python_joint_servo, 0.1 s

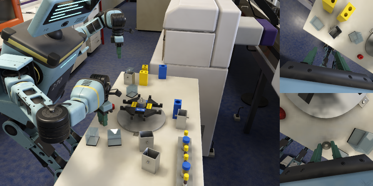R joints 114 43 -92 130 86 -89 37, 373 -152 46, 0 0 -100, 77 -64 0, 29. L joints 150 76 -98 135 112 -101 81, 330 321 195, 0 0 -100, 36 -93 0, 59. Torso joints 398. Base. Camera 695 -970 727, -15 84 -52, 98 18 1
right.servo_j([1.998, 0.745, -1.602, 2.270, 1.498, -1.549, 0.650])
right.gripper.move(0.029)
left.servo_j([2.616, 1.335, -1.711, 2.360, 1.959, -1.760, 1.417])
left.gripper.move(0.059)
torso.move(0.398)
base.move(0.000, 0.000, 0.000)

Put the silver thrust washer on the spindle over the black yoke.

right.servo_j([2.045, 0.645, -1.555, 2.125, 1.574, -1.589, 0.604])
right.gripper.move(0.023)
